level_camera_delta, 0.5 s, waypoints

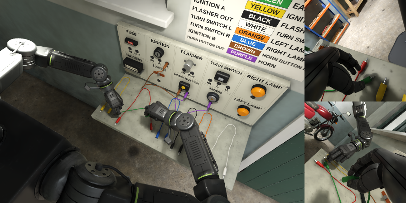R -18 732 404, -34 86 38, -73 -49 48, 4, tips 12 29 105, 20 46 105, 5 45 105, -9 36 47, -18 35 43. L -187 824 477, 0 100 0, -56 0 83, 21, tips 12 -22 104, 20 -56 105, 5 -56 105, -8 -34 56, -18 -33 50. Base. Camera 868, -1 84 54, 100 1 0

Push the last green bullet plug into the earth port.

R500500500500500500496t501510497i499496498m500495498r500500500l500500500 L498529503500520500501t500501500i500499500l500500500
